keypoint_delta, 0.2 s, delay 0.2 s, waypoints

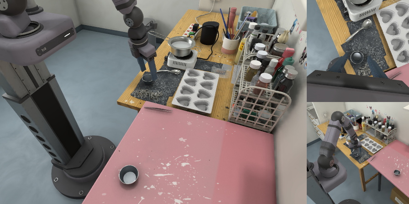R -28 520 714, 17 98 13, 61 0 -79, 77. Camera 581, -1 71 71, 100 1 0

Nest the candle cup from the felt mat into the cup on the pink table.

R495512499503500496497500503
